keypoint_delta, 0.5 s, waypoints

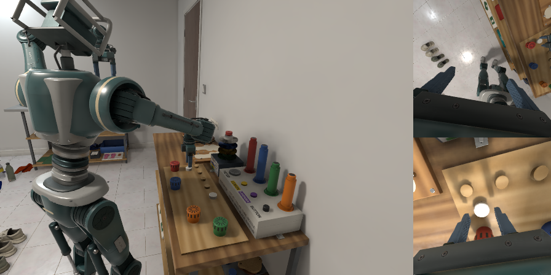R -76 532 1092, 0 100 0, 28 0 -96, 52. L -524 80 1142, 0 100 0, 90 0 -44, 110. Base. Camera 583, 2 32 95, 100 -5 0

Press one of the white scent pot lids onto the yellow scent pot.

R499515500501500501501501501 L500500500 B500500500
